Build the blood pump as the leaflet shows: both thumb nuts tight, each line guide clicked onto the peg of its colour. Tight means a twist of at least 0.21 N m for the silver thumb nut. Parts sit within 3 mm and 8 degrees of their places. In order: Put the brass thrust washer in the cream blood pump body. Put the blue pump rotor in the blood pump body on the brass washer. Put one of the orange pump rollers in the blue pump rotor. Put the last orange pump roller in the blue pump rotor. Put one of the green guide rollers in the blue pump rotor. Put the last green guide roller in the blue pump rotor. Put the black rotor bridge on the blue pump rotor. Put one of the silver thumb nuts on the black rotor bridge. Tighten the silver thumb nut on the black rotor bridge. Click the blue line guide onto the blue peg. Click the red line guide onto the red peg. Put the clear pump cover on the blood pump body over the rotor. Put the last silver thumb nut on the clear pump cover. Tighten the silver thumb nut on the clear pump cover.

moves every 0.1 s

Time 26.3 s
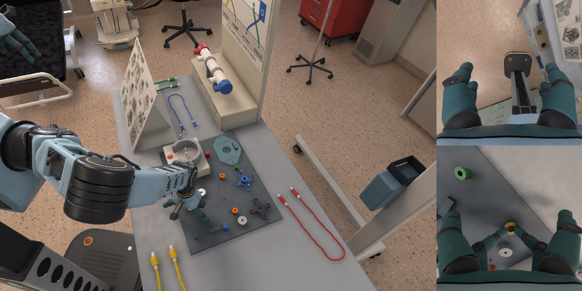C551 R473706341500600500407500537112t519418623i519583623m481516631r481490629e450593296 L324625445500600500599500484112t519566631i519434631m481434631r481566631e260603418

R499487499
R499485499
R499486499
R499489499
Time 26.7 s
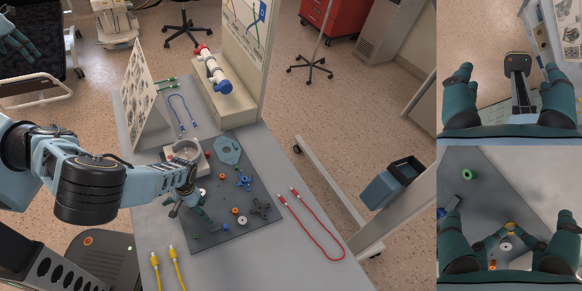C551 R473702340500600500407500537112t519418623i519583623m481516631r481490629e447591295 L324625445500600500599500484112t519566631i519434631m481434631r481566631e260603418

hold
hold
hold
hold
R499491500
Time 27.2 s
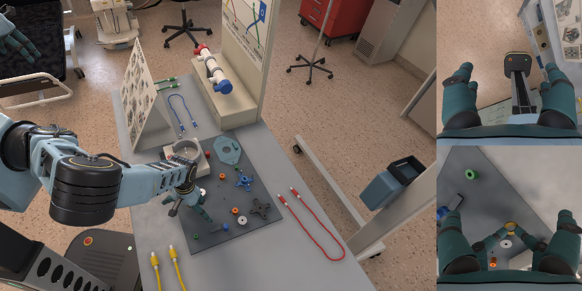C551 R473700341500600500407500537112t519418623i519583623m481516631r481490629e446590294 L324625445500600500599500484112t519566631i519434631m481434631r481566631e260603418

R499483501e491497493
R500472507500498500500
R500466515500495500500
R501461530500490500500
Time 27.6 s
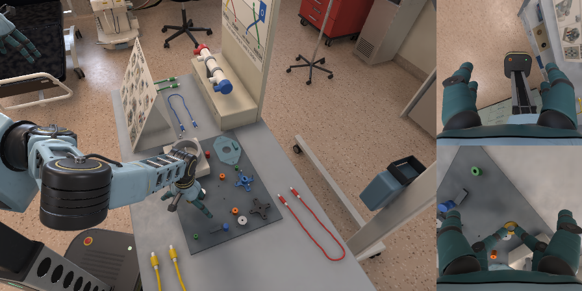C551 R473693342500600500407500536112t519418623i519583623m481516631r481490629e443589293 L324625445500600500599500484112t519566631i519434631m481434631r481566631e260603418

R501459544500485500500
R501460556500480500500
R499462563500478501500e528513522
R496469566501476501500e533518526
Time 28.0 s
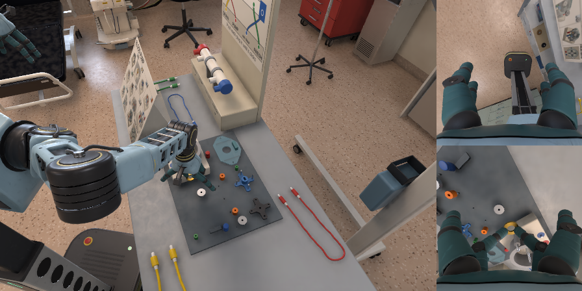C551 R474681358500600499402500518112t519418623i519583623m481516631r481490629e448589297 L324625445500600500599500484112t519566631i519434631m481434631r481566631e261603418

R492477565501476500500e535522531
R489486560501478500500
R487493554501480500500
R488501545501483500500
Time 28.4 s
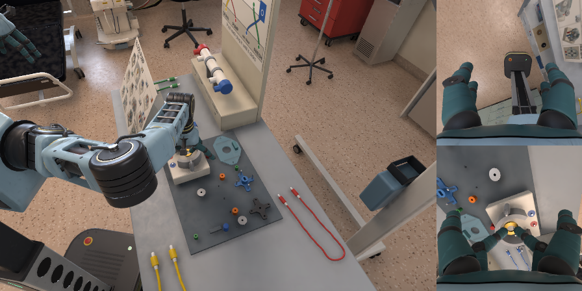C551 R472675378500600499400500493112t519418623i519583623m481516631r481490629e458596307 L324625445500600500599500484112t519566631i519434631m481434631r481566631e260602418

R490507536501486500500
R492512523501491500500
R495514513501495500500
hold
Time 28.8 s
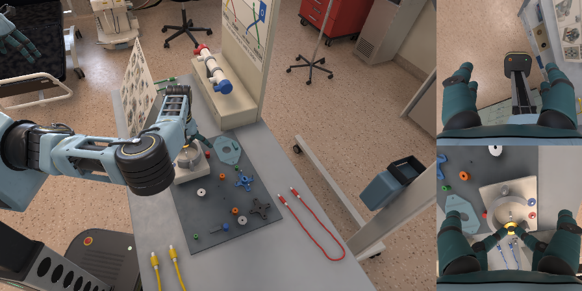C551 R469678387500600499402500481112t519418623i519583623m481516631r481490629e464602314 L324625445500600500599500484112t519566631i519434631m481434631r481566631e260602418

R498506501
hold
hold
R499499499
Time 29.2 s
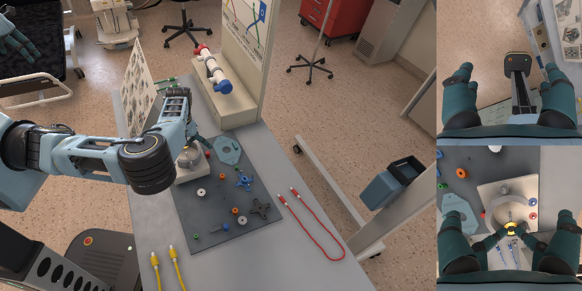C551 R469680388500600500402500480112t519418623i519583623m481516631r481490629e464602315 L324625445500600500599500484112t519566631i519434631m481434631r481566631e260602418

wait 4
R499501499
R499502499
R499505498
R499506498
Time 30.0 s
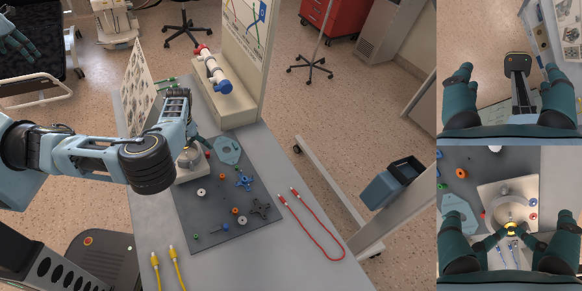C551 R469681388500600500402500480112t519418623i519583623m481516631r481490629e464602315 L324625445500600500599500484112t519566631i519434631m481434631r481566631e260602418

R499506499
R499506499
R499507499
R499507499
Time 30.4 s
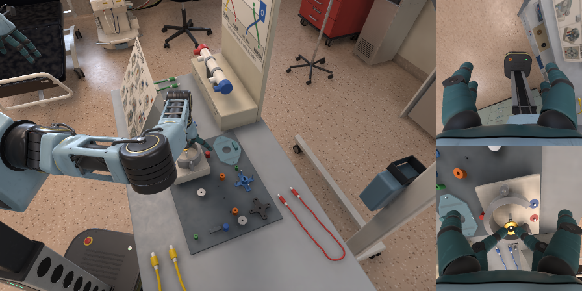C551 R469683388500600500402500480112t519418623i519583623m481516631r481490629e464603316 L324625445500600500599500484112t519566631i519434631m481434631r481566631e260602418

R499507499
R499507499
R499507499501500499500
R499506500
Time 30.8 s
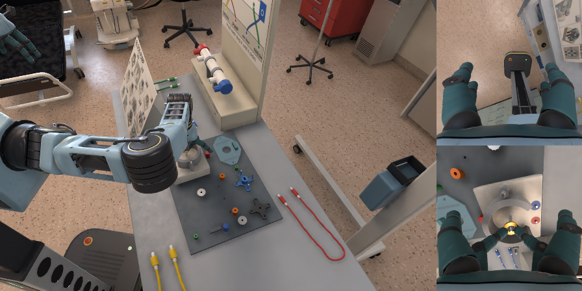C551 R469686388500600500402500480112t519418623i519583623m481516631r481490629e465603316 L324625445500600500599500484112t519566631i519434631m481434631r481566631e260602418

R499506499
R498507499
R498507499
R499507499
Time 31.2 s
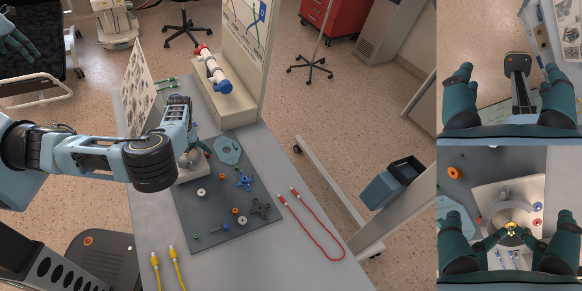C551 R469688388500600500402501480112t519418623i519583623m481516631r481490629e465603317 L324625445500600500599500484112t519566631i519434631m481434631r481566631e260602418

R499507499
R499507499
R499507499500500500500
R499506500
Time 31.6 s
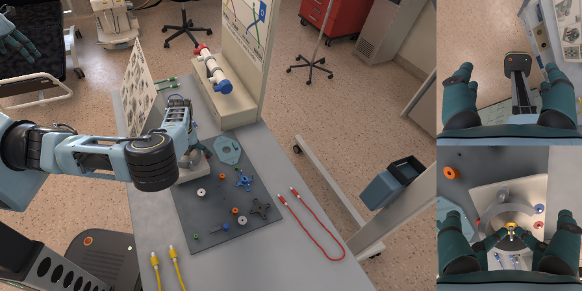C551 R469691388500600500402500480112t519418623i519583623m481516631r481490629e465604318 L324625445500600500599500484112t519566631i519434631m481434631r481566631e260602418

R499506500
R499506499
R499507499
R499507499
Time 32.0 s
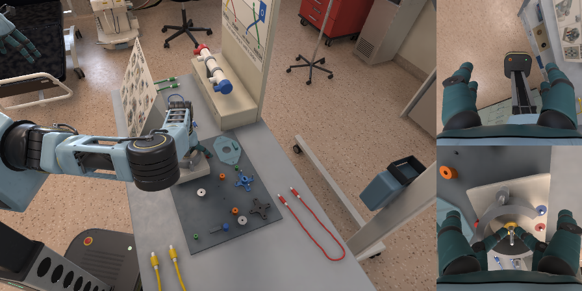C551 R469693388500600500402500480112t519418623i519583623m481516631r481490629e466605318 L324625445500600500599500484112t519566631i519434631m481434631r481566631e260602418

R499506499
hold
hold
hold
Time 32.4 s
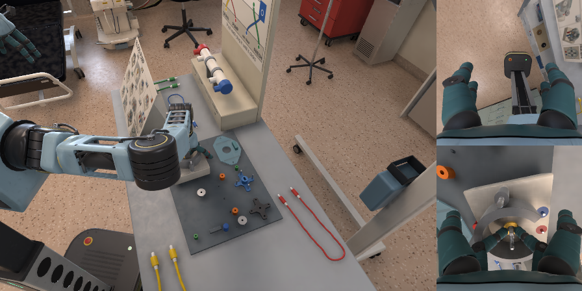C551 R469694388500600500402500480112t519418623i519583623m481516631r481490629e466605319 L324625445500600500599500484112t519566631i519434631m481434631r481566631e260602418

Rm500502500r500494500
Rm500503500r500495499
Rm500504500
Rm500502500r500495499
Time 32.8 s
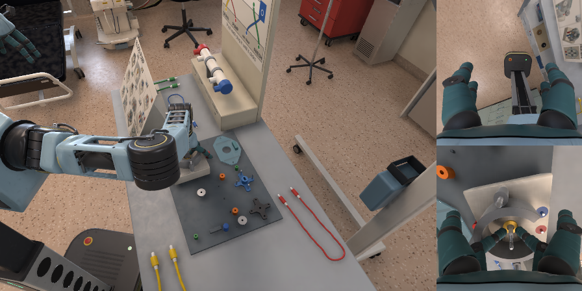C551 R469694388500600500402501480112t519418623i519583623m481519631r481488627e466605319 L324625445500600500599500484112t519566631i519434631m481434631r481566631e260602418

Rr500494499
Rm500499500r500493500
Rr500490502
Rr500487504
Rm500499500r500487503
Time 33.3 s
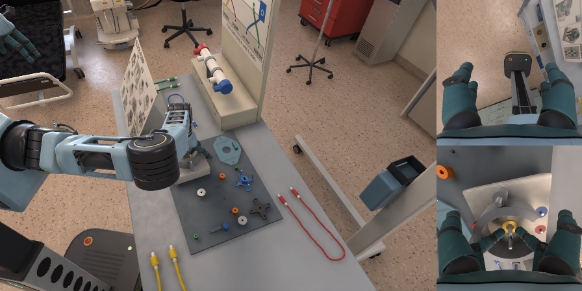C551 R469694388501600500402501480112t519418623i519583623m481519631r481484626e466605319 L323625445500600500599500484112t519566631i519434631m481434631r481566631e260602418

Rr500487503
Rr500488503
Rr500490503
hold
Rr500493502
R502500500r500494502
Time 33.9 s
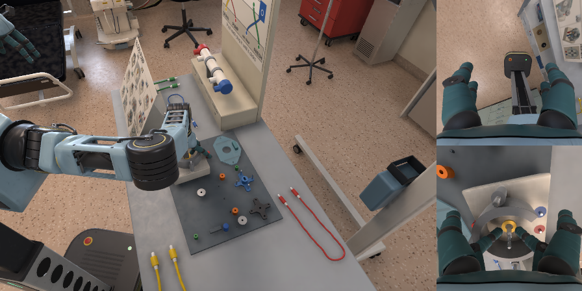C551 R468694388501600501402501479112t519418623i519583623m481518631r481480629e466605319 L323625445500600500599500484112t519566631i519434631m481434631r481566631e260602418

R502494500r500495502
R502487500r500496501
R502476499r500497500
R500469499r500500499
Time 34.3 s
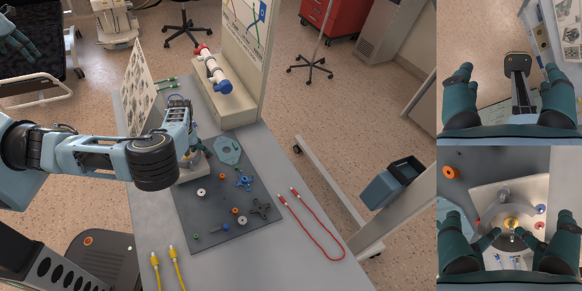C551 R469690388501600500402501480112t519418623i519583623m481518631r481478630e465604318 L324625445500600500599500484112t519566631i519434631m481434631r481566631e260602418

R498467499r500503499
R498470499r500504500
R498480499r500503501
Rr500502502
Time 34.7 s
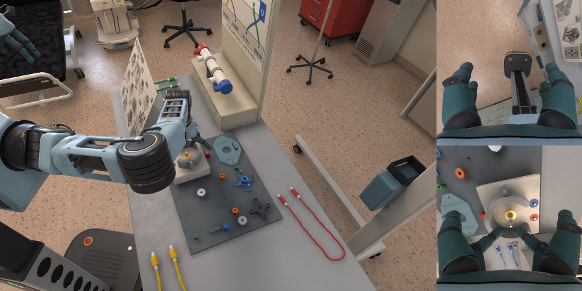C551 R469681388501600500402501480112t519418623i519583623m481518631r481481630e464602315 L324625445500600500599500484112t519566631i519434631m481434631r481566631e260602418

hold
hold
hold
hold
R501492498t500525508i500472508m500504500r500496500e500503498
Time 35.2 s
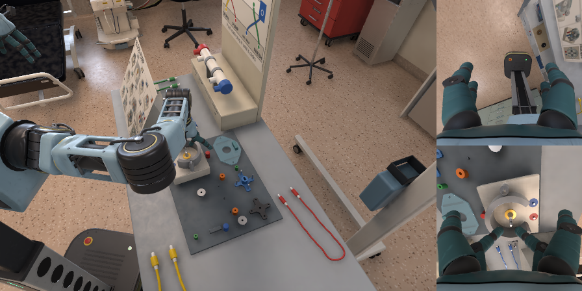C551 R469681388500600500402500480112t519418623i519582623m481518631r481482631e464601315 L324625445500600500599500484112t519566631i519434631m481434631r481566631e260602418

R506486497500499500500t500528508
R518487493500498500500i500476506
R531493489500497500500t500515501i500484501
R546502484500496500500t500513500i500486500
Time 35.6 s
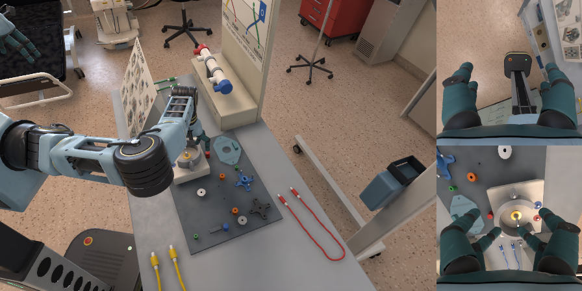C551 R475678386500600500403500478089t519448631i519553631m481522631r481478631e463601313 L324625445500600500599500484112t519566631i519434631m481434631r481566631e260602418

R557509480500495500500t500513500i500487500
R564516477500494499500t500513500i500487500
R568520476500493499500t500513500i500487500
R566523477500493499500t500513500i500487500
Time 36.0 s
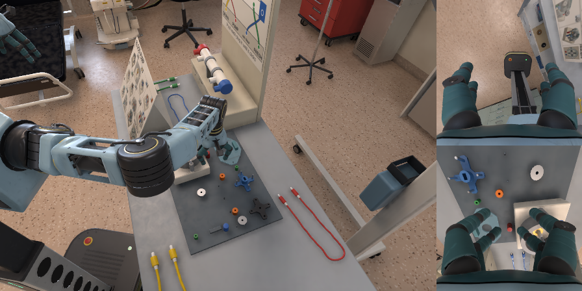C551 R496683379499600500404499471057t519465631i519538631m481522631r481478631e464602314 L324625445500600500599500484112t519566631i519434631m481434631r481566631e260602418

R562524478500494499500t500512500i500488500
R555523480500495498500t500511500i500488500
R548522482500495498500t500505500i500490500
R540519485500496498500t500504500i500495500
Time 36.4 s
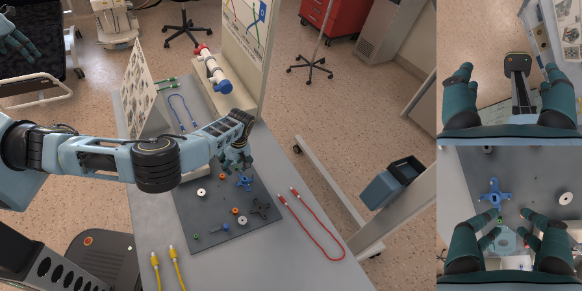C551 R514690373499600500406499466033t519476631i519525631m481522631r481478631e466607318 L324625445500600500599500484112t519566631i519434631m481434631r481566631e260602418

R533518487500497498500t500499500
R523516491500498498500t500504499i500496499m500494499r500506499
R514515494t500502500i500498500m500501500r500501500
R506510497t500503500i500495499m500495499r500505499
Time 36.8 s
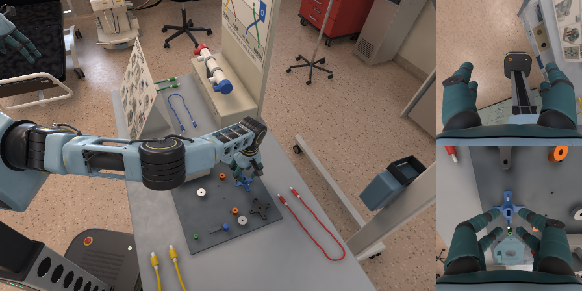C551 R521696371499600500407500463028t519478630i519522630m481520631r481480631e468612322 L324625445500600500599500484112t519566631i519434631m481434631r481566631e260602418

Rt500500501i500500501m500503501r500498501
hold
R499500499
Rr500498500
hold
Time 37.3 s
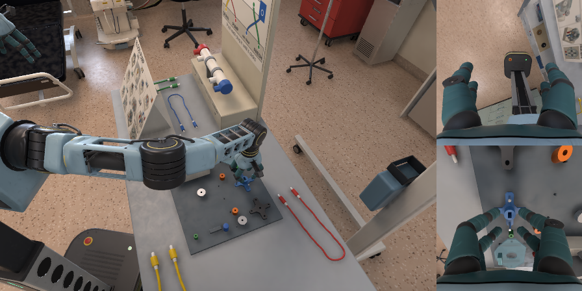C551 R522697371500600500407500463028t519478631i519523631m481522631r481479631e468613323 L324625445500600500599500484112t519566631i519434631m481434631r481566631e260602418

R499500499
R498505499
R498510499
R498516499
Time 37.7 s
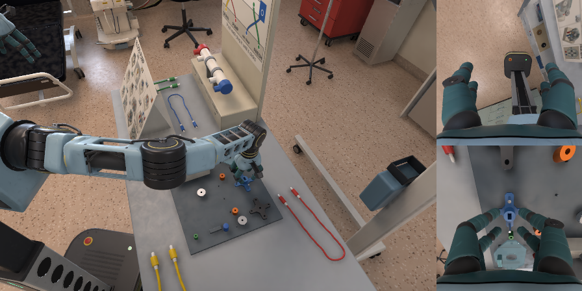C551 R522699371500600500407500463028t519478631i519523631m481522631r481478631e468613323 L324625445500600500599500484112t519566631i519434631m481434631r481566631e260602418

R499519499
R499519499
R499516500
R498513499
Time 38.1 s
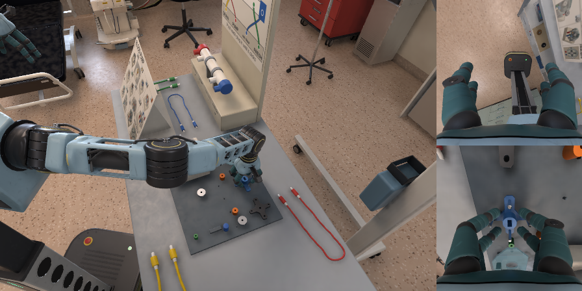C551 R522705371500600500407500463028t519478631i519523631m481522631r481478631e469616325 L324625445500600500599500484112t519566631i519434631m481434631r481566631e260602418

R498509499
R499505499
hold
hold
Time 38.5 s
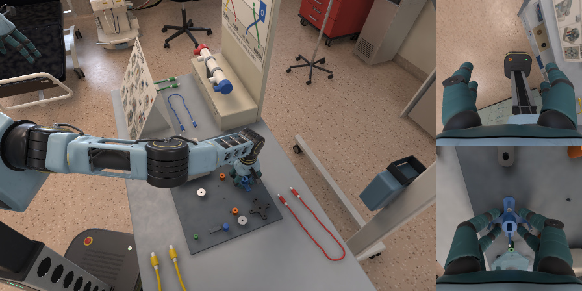C551 R522707371500600500407500463028t519478631i519523631m481522631r481478631e469617326 L324625445500600500599500484112t519566631i519434631m481434631r481566631e260602418

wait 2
R499500499t500506500i500494500m500494500r500505500
R499501499
Rt500506500i500494500m500494500r500505500
Rt500506500i500494500m500494500r500505500
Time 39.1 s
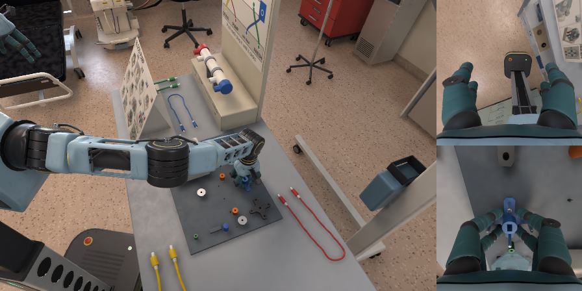C551 R522707371500600500407500463018t519484631i519517631m481517632r481482631e469617326 L324625445500600500599500484112t519566631i519434631m481434631r481566631e260602418

Rt500506500i500494500m500494500r500505500
Rt500501500i500494500m500499500r500505500
Ri500499499m500500499r500505500
Rt500507497i500492496m500491496r500506497
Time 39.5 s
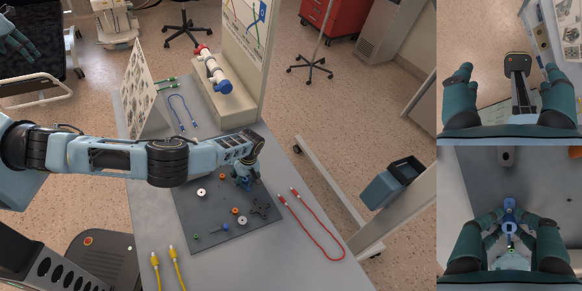C551 R522707370500600500407500463013t519486632i519515632m481515632r481486632e469617326 L324625445500600500599500484112t519566631i519434631m481434631r481566631e260602418

Rt500509497i500490496m500489496r500507497
hold
Rr500505498
Rt500505498i500492497m500492497r500506498
Rt500506497i500491496m500491496r500507497
R499494499t500507497i500490495m500489495r500508496
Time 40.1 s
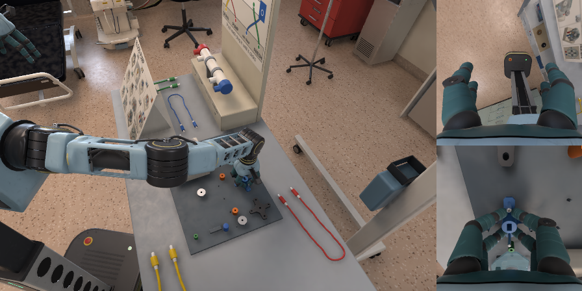C551 R522707371500600500407500463005t519490630i519511630m481510630r481490630e469617326 L324625445500600500599500484112t519566631i519434631m481434631r481566631e260602418

R498486500t500508497i500488495m500488495r500510496
R493475502i500487494m500487494r500511495
R485466504t499509496i500486494m500486494r500512494e496485485
R471461509t499510495i500485493m500485493r500514493
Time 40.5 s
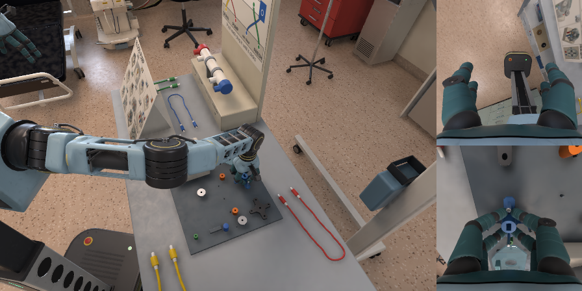C551 R520701371500600500407501463004t519490630i519510630m481510630r481489630e468614324 L324625445500600500599500484112t519566631i519434631m481434631r481566631e260602418

R459458515t499511495i500484492m500484492r500515493
R449458519
R442459522
R438463523
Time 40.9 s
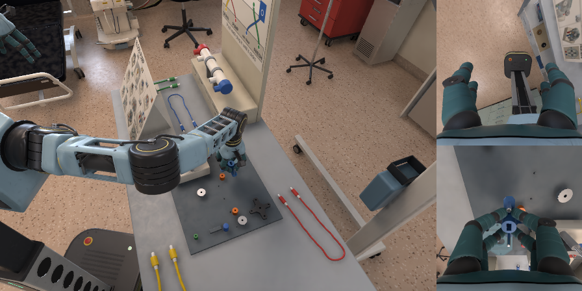C551 R506688377501600500407501463004t519490630i519511630m481510630r481490630e466606317 L324625445500600500599500484112t519566631i519434631m481434631r481566631e260603418

R435467524
R436474524e497495495
R438481523e500501500
R443487521500499501500
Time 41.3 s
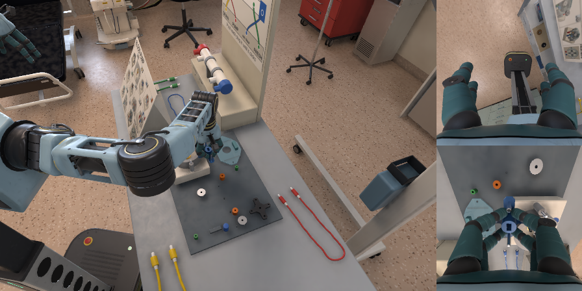C551 R486679385502600500407502463004t519490630i519510630m481510630r481490630e464603314 L324625445500600500599500484112t519566631i519434631m481434631r481566631e260603418

R449492518
R456494516
R463497513
R473501510
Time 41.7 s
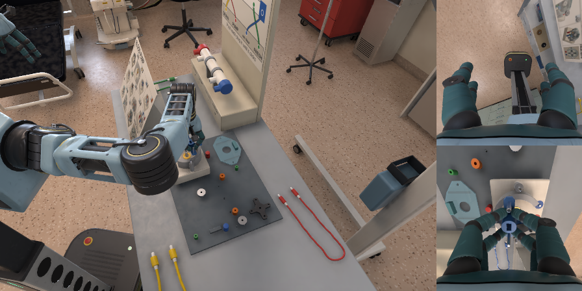C551 R472677390501600500407501463004t519490630i519510630m481510630r481490630e465604316 L324625445500600500599500484112t519566631i519434631m481434631r481566631e260603418

R482505506
R490505503
R494503501
hold
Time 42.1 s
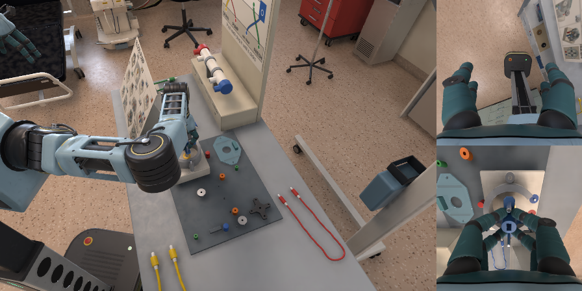C551 R467679392501600500407501463004t519490630i519510630m481510630r481490630e466605318 L324625445500600500599500484112t519566631i519434631m481434631r481566631e260603418

R498499499
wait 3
R499500499
R499501499500499499500
R498503499
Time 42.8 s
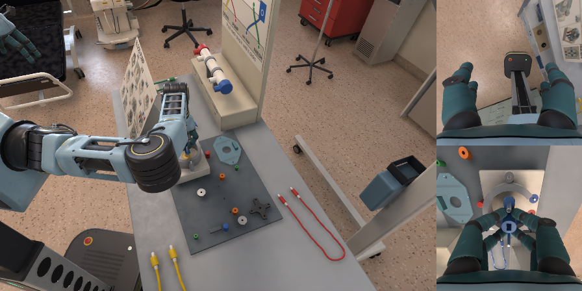C551 R467679392501600500407501463004t519490630i519510630m481510630r481490630e466605318 L324625445500600500599500484112t519566631i519434631m481434631r481566631e260603418

R498505499
R499506499
R499507499
R499507498
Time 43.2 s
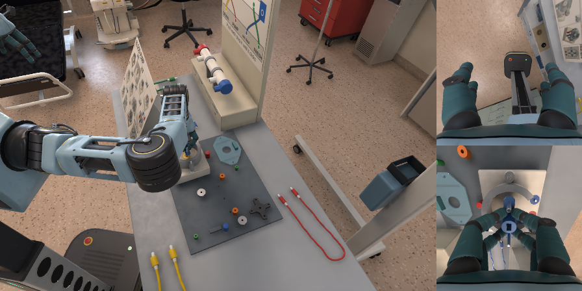C551 R467681392501600500408501462004t519490630i519510630m481510630r481490630e466606318 L324625445500600500599500484112t519566631i519434631m481434631r481566631e260603418

R499507498
R499507499
R499506499
R499506499
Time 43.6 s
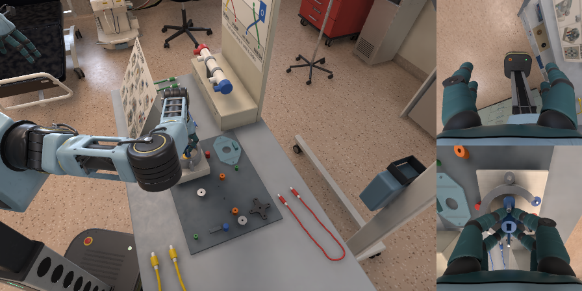C551 R467684392501600500408501462004t519490630i519510630m481510630r481490630e466606319 L324625445500600500599500484112t519566631i519434631m481434631r481566631e260603418

R498507499
R498507499
R498507499
R499507499
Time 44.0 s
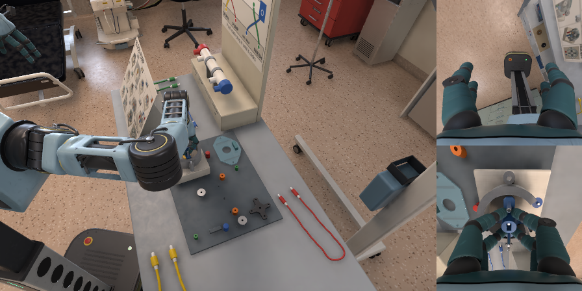C551 R467687392501600500408501462004t519490630i519510630m481510630r481490630e466607319 L324625445500600500599500484112t519566631i519434631m481434631r481566631e260603418

R499507499
R499506499
R499506499
R499506499
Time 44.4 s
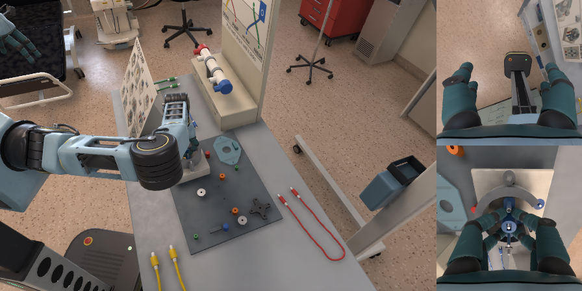C551 R467689392501600500408501462004t519490630i519510630m481510630r481490630e467607320 L324625445500600500599500484112t519566631i519434631m481434631r481566631e260603418

R499507499
R499507499
R499507499
R499507499
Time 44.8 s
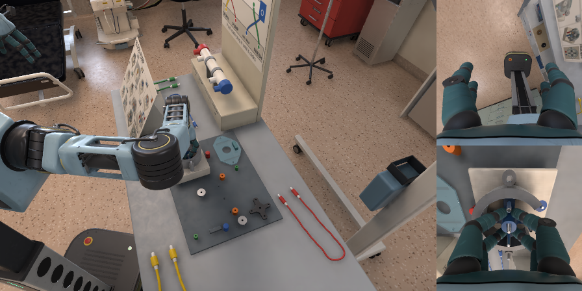C551 R467692392501600500408501462004t519490630i519510630m481510630r481490630e467608321 L324625445500600500599500484112t519566631i519434631m481434631r481566631e260603418

hold
hold
R499500499
hold
hold
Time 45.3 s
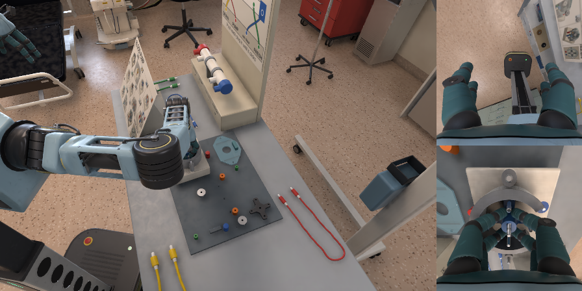C551 R467693392501600500408501462004t519490630i519510630m481510630r481490630e467608321 L324625445500600500599500484112t519566631i519434631m481434631r481566631e260603418

hold
Rt499506497i500490495m500490495r500509496
Rt499499500i500499500m500500499r500500499
Rt499495501i500505501m500505501r500495501
Rt499494501i500506501m500506501r500494501
Rm500506502r500495502
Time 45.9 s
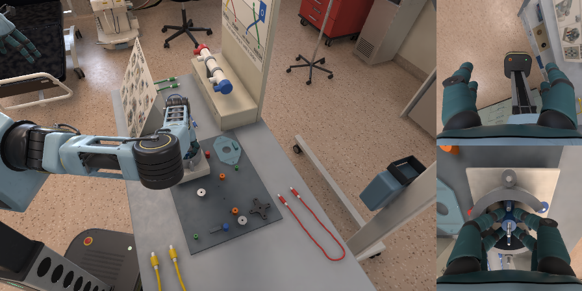C551 R467693392501600500408501462013t518485631i519514631m481514630r481486630e467608321 L324625445500600500599500484112t519566631i519434631m481434631r481566631e260603418

R499497500i500503500m500503501
R499490500r500499500
R499480499
R500467498
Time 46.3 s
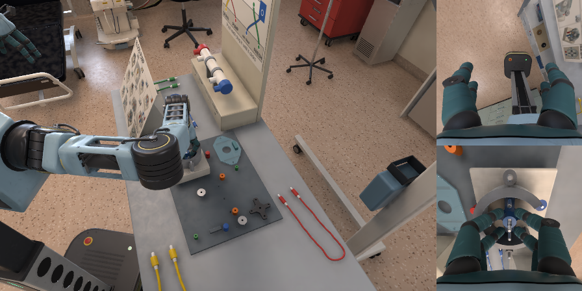C551 R467689392501600500408501462016t518484631i519516631m481515631r481484631e467608321 L324625445500600500599500484112t519566631i519434631m481434631r481566631e260603418

R504458495500498500500
R518454489500493500500e492487482
R534461480500488500500e490487479
R550480472500483501500i500499500
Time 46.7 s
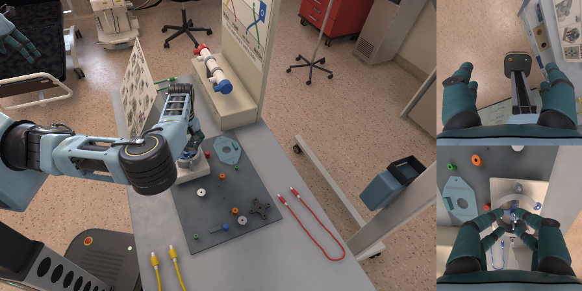C551 R474676388502600500411502455016t518484631i519516631m481515631r481484631e464603315 L324625445500600500599500484112t519566631i519434631m481434631r481566631e260602418

R559502466500480501500
R559521466500480501500
R554532468500481500500
R546536473499484499500
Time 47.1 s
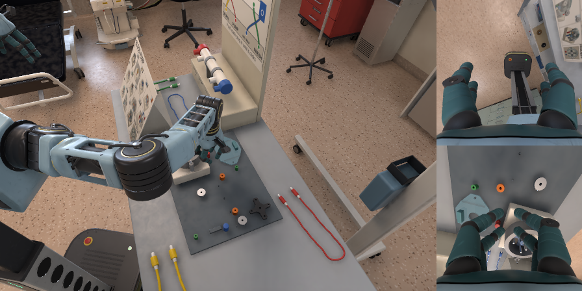C551 R492682379499600501423500437015t518484631i519515631m481515631r481484631e463602312 L324625445500600500599500484112t519566631i519434631m481434631r481566631e260602418

R539536477499486499500
R532532481499489498500
R525528484500491499500
R516523489
